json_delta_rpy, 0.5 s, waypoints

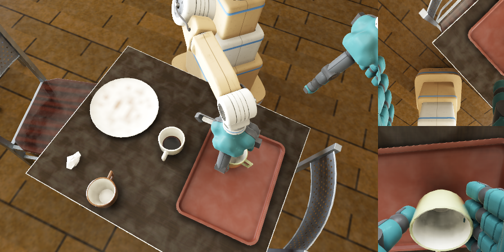R 664 -343 839, 11 10 -99, -64 77 1, 72, tips 0 -50 180, 43 48 184, 14 48 184, -14 48 184, -43 48 184. L 627 -37 1055, 0 0 -100, 0 -100 0, 156, tips 0 97 180, 43 -93 183, 14 -93 183, -14 -93 183, -43 -93 183. Camera 880 -610 1656, -38 19 -90, 36 93 5

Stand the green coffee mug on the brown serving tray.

{"right": {"position": {"x": 2.6, "y": -1.4, "z": -13.0}, "rotation": {"roll": -0.4, "pitch": -0.9, "yaw": -0.2}, "grip": 0.36, "thumb": {"thumb_x": 0.0, "thumb_y": 16.5, "thumb_z": -2.3}, "index": {"index_x": 0.0, "index_y": -8.5, "index_z": -1.0}, "middle": {"middle_x": 0.0, "middle_y": -9.5, "middle_z": -1.0}, "ring": {"ring_x": 0.0, "ring_y": -9.6, "ring_z": -1.1}, "little": {"little_x": 0.0, "little_y": -8.5, "little_z": -1.0}}, "left": {"position": {"x": -1.1, "y": -0.3, "z": 0.6}, "rotation": {"roll": 0.0, "pitch": 0.1, "yaw": -0.1}}}
